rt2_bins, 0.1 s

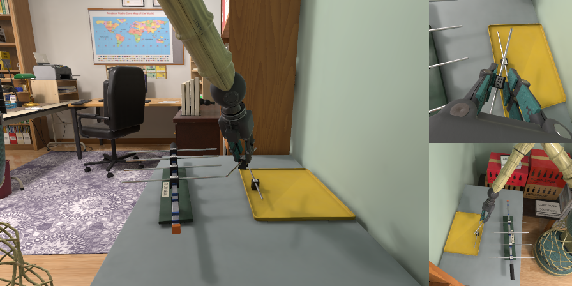R 794 -373 155, 46 30 -83, 55 -83 1, 23. Camera 309 -981 383, 52 82 -25, 85 -53 0

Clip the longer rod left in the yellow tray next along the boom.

0 112 127 128 127 130 108 255
